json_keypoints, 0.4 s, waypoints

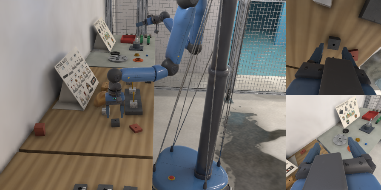R 508 -392 367, 86 -34 -37, -37 -93 0, 94. L 361 491 63, 0 0 -100, -90 -43 0, 62. Base. Camera -150 1674 796, 26 -86 -43, -95 -31 3
{"right": {"points": [404.2, -350.4, 412.1, 528.7, -338.6, 367.4, 486.4, -444.5, 367.1]}, "left": {"points": [361.1, 490.6, 183.5, 324.2, 473.2, 63.3, 398.7, 508.5, 63.6]}, "base": [0.0, 0.0, 0.000]}

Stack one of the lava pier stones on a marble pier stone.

{"right": {"points": [404.3, -350.5, 412.0, 528.9, -338.8, 367.3, 486.5, -444.6, 366.9]}, "left": {"points": [360.0, 488.3, 138.3, 323.1, 470.9, 18.1, 397.3, 506.9, 18.4]}, "base": [0.0, 0.1, 0.000]}
